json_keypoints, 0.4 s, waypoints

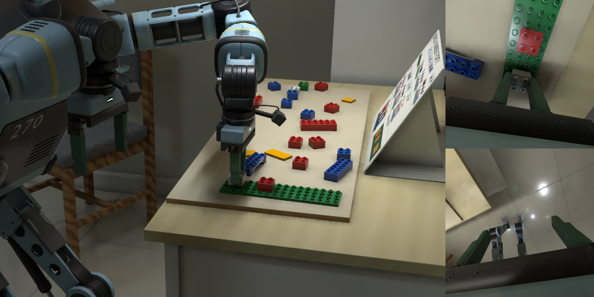R 393 -180 972, 0 0 -100, 0 -100 0, 110. L 498 162 826, -1 0 -100, 17 -99 0, 30. Base. Camera 1089 -1126 1436, -41 84 -36, 90 44 0
{"right": {"points": [392.8, -180.1, 1092.0, 392.8, -115.0, 972.1, 392.8, -245.0, 972.0]}, "left": {"points": [498.9, 161.4, 945.6, 502.3, 136.9, 825.6, 493.8, 186.5, 825.7]}, "base": [0.0, 0.0, 0.000]}

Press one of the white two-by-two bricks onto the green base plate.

{"right": {"points": [392.4, -179.2, 1092.4, 392.5, -114.2, 972.4, 392.5, -244.2, 972.4]}, "left": {"points": [500.4, 162.3, 939.6, 501.7, 152.6, 819.6, 498.0, 172.6, 819.7]}, "base": [-0.2, 0.4, 0.000]}
